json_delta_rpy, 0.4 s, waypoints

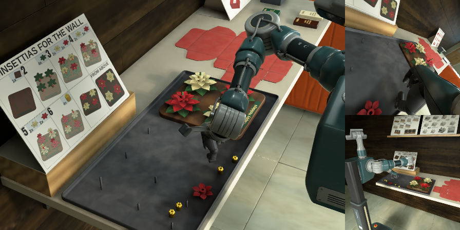R 410 -108 85, 0 -1 -100, 62 -79 1, 14, tips 18 26 106, 17 67 108, 7 44 74, -10 40 66, -21 39 59. Base. Camera 32 806 955, 38 -71 -60, -88 -47 -1

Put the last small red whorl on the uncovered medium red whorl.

{"arm": {"position": {"x": -18.2, "y": 68.0, "z": -43.9}, "rotation": {"roll": 0.4, "pitch": 0.2, "yaw": -6.9}, "index": {"index_x": 0.0, "index_y": -0.1, "index_z": 0.0}, "middle": {"middle_x": 0.0, "middle_y": 0.0, "middle_z": 0.1}, "ring": {"ring_x": -0.1, "ring_y": -0.1, "ring_z": 0.0}, "little": {"little_x": 0.3, "little_y": 0.0, "little_z": 0.0}}, "base": {"forward": 0.2, "left": -0.2, "turn_left": 0.0}}
